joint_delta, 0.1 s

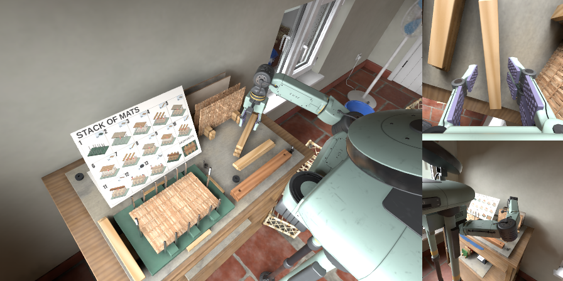R joints 85 104 -75 108 -70 100 -85, 615 -212 106, -3 3 -100, 93 36 -1, 50. Torso joints 618. Base. Camera 190 498 891, 44 -49 -76, -66 -75 11

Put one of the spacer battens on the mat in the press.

R510490495512466488459500 B500500500
